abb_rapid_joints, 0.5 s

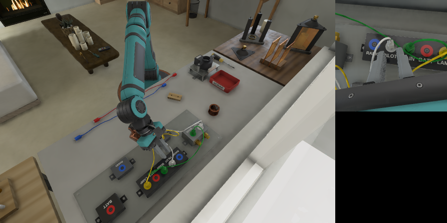R joints 46 19 86 36 55 104, 743 -545 906, 61 7 -79, 21 -97 8, 21. Camera 953 -745 1533, -43 45 -78, 74 67 -1
MoveAbsJ [45.8,19.2,85.9,36.4,55.2,104.2], vmax, fine, tool0;
g_MoveTo 20.8;

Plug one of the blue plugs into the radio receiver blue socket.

MoveAbsJ [43.6,10.2,91.8,21.1,52.3,65.9], vmax, fine, tool0;
